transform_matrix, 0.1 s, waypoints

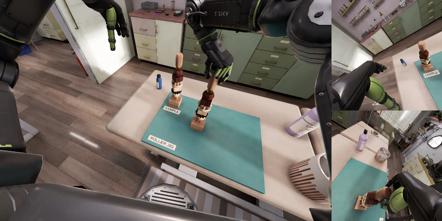R 511 -109 348, -1 -1 -100, -53 -85 1, 21, tips 14 22 124, 16 72 125, 7 44 65, -9 41 57, -22 41 53. L 534 248 456, 0 0 -100, -100 0 0, 96, tips 15 12 123, 21 -106 124, 4 -106 125, -13 -107 122, -28 -104 102. Camera 99 14 629, 62 10 -78, 16 -99 0
right matrix: 0.849 -0.528 -0.006 0.511 -0.528 -0.849 -0.006 -0.109 -0.002 0.008 -1.000 0.348; gripper: 0.021; thumb: 0.014 0.022 0.124; index: 0.016 0.072 0.125; middle: 0.007 0.044 0.065; ring: -0.009 0.041 0.057; little: -0.022 0.041 0.053
left matrix: 0.000 -1.000 -0.003 0.534 -1.000 0.000 -0.001 0.248 0.001 0.003 -1.000 0.456; gripper: 0.096; thumb: 0.015 0.012 0.123; index: 0.021 -0.106 0.124; middle: 0.004 -0.106 0.125; ring: -0.013 -0.107 0.122; little: -0.028 -0.104 0.102

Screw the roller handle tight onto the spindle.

right matrix: 0.988 -0.155 -0.009 0.510 -0.155 -0.988 0.000 -0.108 -0.008 0.002 -1.000 0.348; gripper: 0.023; thumb: 0.014 0.020 0.124; index: 0.015 0.074 0.125; ring: -0.009 0.041 0.058; little: -0.021 0.041 0.053
left matrix: 0.001 -1.000 -0.002 0.533 -1.000 -0.001 -0.002 0.248 0.002 0.002 -1.000 0.457
